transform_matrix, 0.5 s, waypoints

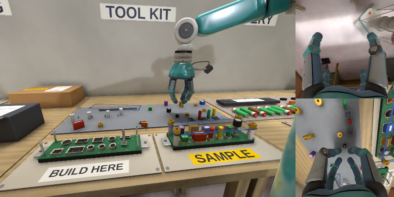R 357 -450 926, 1 -1 -100, 9 100 0, 25, tips 0 -20 123, 19 0 123, 0 19 123, -19 0 123. L 311 398 1148, 0 0 -100, 0 -100 0, 126, tips 0 73 123, 73 0 123, 0 -73 123, -73 0 123. Base. Head -46 17. Camera 142 -67 1058, 67 -69 -29, -72 -70 0
right matrix: -0.996 0.089 0.011 0.357 0.089 0.996 -0.005 -0.450 -0.012 -0.004 -1.000 0.926; gripper: 0.025; thumb: 0.000 -0.020 0.123; index: 0.019 0.000 0.123; middle: 0.000 0.019 0.123; ring: -0.019 0.000 0.123
left matrix: 1.000 -0.002 -0.002 0.311 -0.002 -1.000 0.000 0.398 -0.002 0.000 -1.000 1.148; gripper: 0.126; thumb: 0.000 0.073 0.123; index: 0.073 0.000 0.123; middle: 0.000 -0.073 0.123; ring: -0.073 0.000 0.123
base: 0.000 0.000 0.000
head: -0.799 0.297

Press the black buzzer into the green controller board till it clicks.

right matrix: -0.996 0.088 0.011 0.358 0.088 0.996 -0.005 -0.449 -0.012 -0.004 -1.000 0.899; thumb: 0.000 -0.019 0.123
left matrix: 1.000 -0.002 -0.001 0.311 -0.002 -1.000 0.000 0.398 -0.001 0.000 -1.000 1.148
